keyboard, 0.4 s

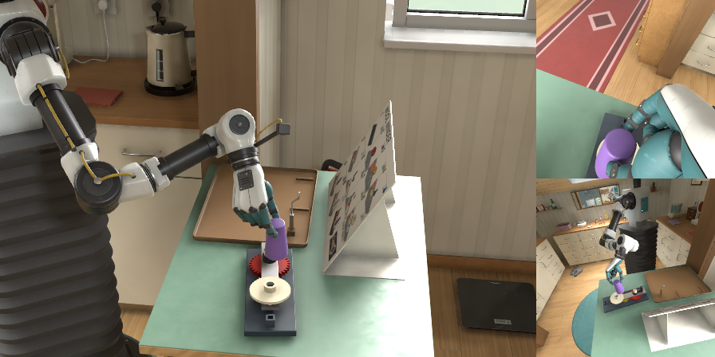R 15 928 1405, 42 91 5, -13 11 -99, 20, tips 14 22 124, 14 69 125, 7 45 62, -10 43 56, -22 42 51. Base. Camera 1130, 0 50 87, 100 0 0

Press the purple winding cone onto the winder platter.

> a12 f8 s26 i1 e1 x15
